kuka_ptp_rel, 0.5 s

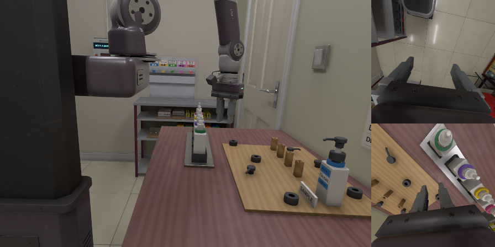R joints 63 16 50 99 0 15 -27, 201 -460 135, 0 1 -100, 58 82 0, 28. L joints 9 27 6 108 0 40 -9, 442 245 273, 0 0 -100, 0 100 0, 94. Torso joints 842. Base. Camera -554 -312 310, 97 -2 -25, -1 -100 4

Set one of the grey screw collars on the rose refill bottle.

R: PTP_REL {A1 -6.88, A2 22.63, A3 -6.86, A4 -22.76, A5 0.60, A6 6.94, A7 -33.87}
R: GRIP(44.2)
L: PTP_REL {A1 0.01, A2 -0.20, A3 0.05, A4 0.22, A5 0.00, A6 -0.11, A7 -0.01}
